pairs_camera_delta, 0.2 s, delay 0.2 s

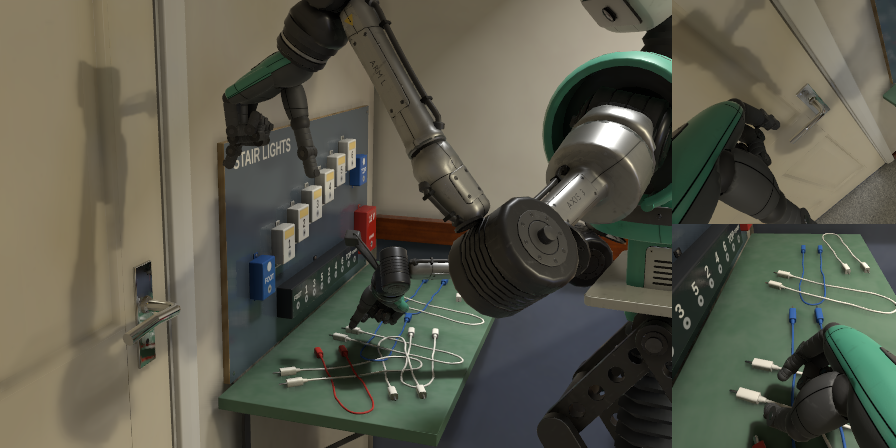R 47 187 1551, -51 71 49, 54 -18 82, 15, tips 15 26 124, 15 67 126, 6 44 74, -10 40 67, -21 39 60. L -79 -71 938, -1 97 23, 86 12 -49, 72, tips 15 12 123, 15 -106 124, 6 -44 74, -10 -40 66, -21 -39 60. Base. Camera 1389, 1 -97 -23

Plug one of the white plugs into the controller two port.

R: position x=-18 y=+10 z=+14 rotation rx=+0.0 ry=-0.5 rz=-0.2 grip=-3 thumb thumb_x=+0 thumb_y=+2 thumb_z=+0 index index_x=+0 index_y=-1 index_z=+0 middle middle_x=+0 middle_y=+0 middle_z=+0 ring ring_x=+0 ring_y=+0 ring_z=-1 little little_x=+0 little_y=+0 little_z=-1 | L: position x=+0 y=+0 z=+0 grip=-1 thumb thumb_x=+0 thumb_y=+0 thumb_z=+0 index index_x=+0 index_y=+0 index_z=+0 middle middle_x=+0 middle_y=+0 middle_z=+0 ring ring_x=+0 ring_y=+0 ring_z=+0 little little_x=+1 little_y=+1 little_z=+1 | base forward=+0 left=+0 turn_left=+0.0
